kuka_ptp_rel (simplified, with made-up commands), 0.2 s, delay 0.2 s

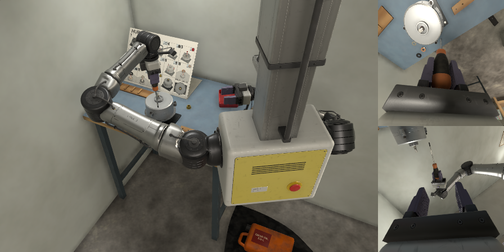R joints 47 28 -56 111 109 -33 -48, 452 60 1008, -2 100 0, -100 -2 0, 56. L joints 108 62 -91 101 102 -103 145, 493 365 1104, 0 0 -100, -97 -24 0, 29. Torso joints 273. Base. Camera -666 279 1922, 72 -3 -69, -9 -100 -4

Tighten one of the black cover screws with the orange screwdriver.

R: PTP_REL {A1 0.00, A2 -0.06, A3 -0.04, A4 -0.01, A5 -0.05, A6 0.05, A7 0.03}
L: PTP_REL {A1 -0.90, A2 0.74, A3 -0.22, A4 -0.16, A5 -0.74, A6 0.84, A7 4.84}
L: GRIP(24.4)
